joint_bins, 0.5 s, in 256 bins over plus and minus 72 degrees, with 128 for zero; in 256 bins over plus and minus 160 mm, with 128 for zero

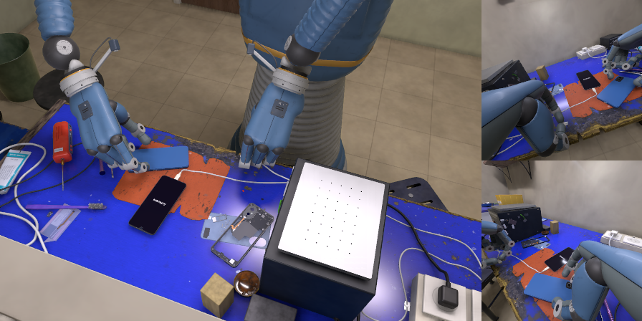R joints 101 54 43 91 -19 -21 -38, 661 -291 36, -23 45 -87, 90 43 -1, 38, tips 27 31 190, 27 119 192, 11 70 120, -18 64 106. L joints 117 -7 30 119 32 48 -11, 575 -27 28, 5 -22 -97, -100 -9 -3, 0, tips 30 -59 176, 33 -88 179, 11 -72 101, -19 -69 90. Torso joints 261. Camera 1190 153 829, -59 -19 -79, -33 94 2

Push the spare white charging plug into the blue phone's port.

129 128 128 128 128 128 128 62 128 128 128 128 128 128 128 128 128 128 128 128 115 121 148 105 165 146 100 0 128 128 128 128 128 128 128 128 128 128 128 128 127
